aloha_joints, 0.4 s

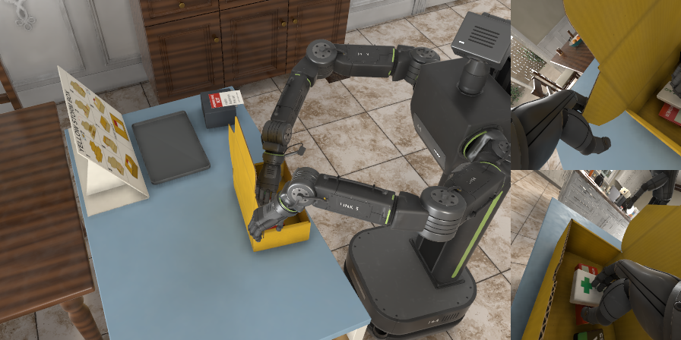R joints 94 24 -109 78 109 -34 -17, 597 -6 873, 3 5 -100, 47 88 6, 36, tips 12 15 104, 18 63 104, 3 63 104, -11 64 102, -23 66 92. L joints 106 34 -104 70 93 -61 26, 662 183 1000, -11 -1 -99, -97 21 10, 36, tips 12 -15 105, 18 -64 105, 3 -63 105, -10 -64 102, -23 -66 92. Torso joints 649. Base. Camera 867 895 2046, -16 -65 -74, -97 25 -1
[1.854, 0.594, -1.817, 1.219, 1.623, -1.063, 0.452, 0.45, 0.012, -0.015, 0.105, 0.018, -0.064, 0.105, 0.003, -0.063, 0.105, -0.010, -0.064, 0.102, -0.023, -0.066, 0.092, 1.647, 0.416, -1.909, 1.359, 1.901, -0.602, -0.293, 0.44, 0.012, 0.015, 0.104, 0.018, 0.063, 0.104, 0.003, 0.063, 0.104, -0.011, 0.064, 0.102, -0.023, 0.066, 0.092, 0.649, 0.000, 0.000, 0.000]

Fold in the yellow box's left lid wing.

[1.860, 0.761, -1.817, 1.664, 1.399, -0.859, 0.881, 0.45, 0.012, -0.015, 0.105, 0.018, -0.064, 0.105, 0.003, -0.063, 0.105, -0.010, -0.064, 0.102, -0.023, -0.066, 0.092, 1.634, 0.404, -1.917, 1.340, 1.900, -0.611, -0.301, 0.46, 0.013, 0.015, 0.104, 0.018, 0.065, 0.106, 0.004, 0.064, 0.106, -0.011, 0.064, 0.102, -0.023, 0.066, 0.091, 0.648, 0.000, 0.000, 0.000]
